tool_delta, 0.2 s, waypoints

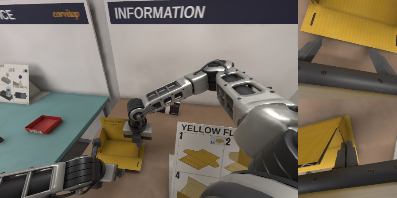R -42 446 294, 0 100 3, 99 1 -11, 1. L -162 490 205, 3 92 40, 100 0 -9, 106. Base. Camera 517, 0 56 83, 100 0 0

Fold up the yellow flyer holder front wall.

R500502511500500499499 L515500492500501499501 B500500500
